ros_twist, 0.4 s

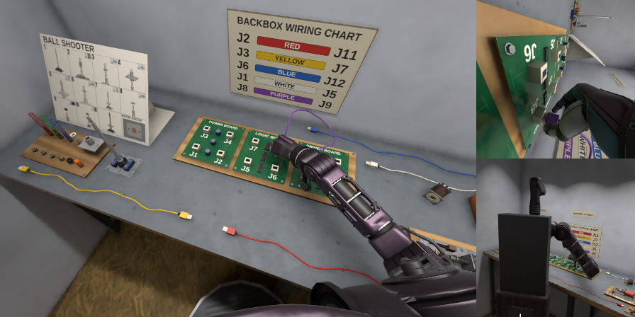R 541 -244 871, 74 -35 -58, 47 88 8, 12, tips 13 22 104, 13 57 105, 6 36 58, -8 35 49, -19 34 45. Base. Camera 122 -17 1420, 58 -11 -81, -19 -98 0

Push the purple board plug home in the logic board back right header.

twist: {linear: {x: 0.004, y: -0.004, z: 0.049}, angular: {x: -0.10, y: 0.05, z: -0.04}}
gripper: {position: 0.013}
thumb: {thumb_x: 0.000, thumb_y: -0.002, thumb_z: 0.002}
index: {index_x: 0.000, index_y: 0.000, index_z: 0.000}
middle: {middle_x: 0.000, middle_y: 0.000, middle_z: 0.006}
ring: {ring_x: 0.000, ring_y: -0.002, ring_z: 0.008}
little: {little_x: 0.001, little_y: -0.001, little_z: 0.003}
cmd_vel: {linear: {x: 0.000, y: 0.000}, angular: {z: 0.000}}
